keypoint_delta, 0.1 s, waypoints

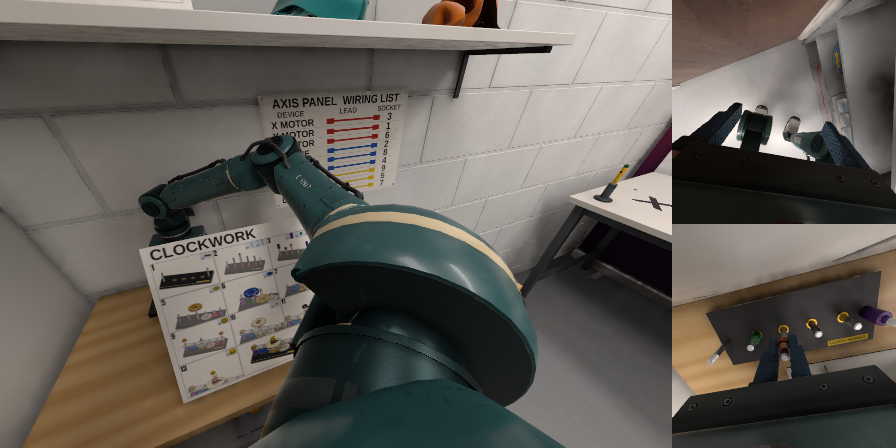R -379 457 447, 0 100 0, 93 0 38, 15. L -284 648 -115, -8 99 8, 18 -7 98, 110. Base. Head -72 34. Camera 1312, 0 57 82, 100 0 0

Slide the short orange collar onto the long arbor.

R499530500516500506488500494 L500500500 B500500500 E501500
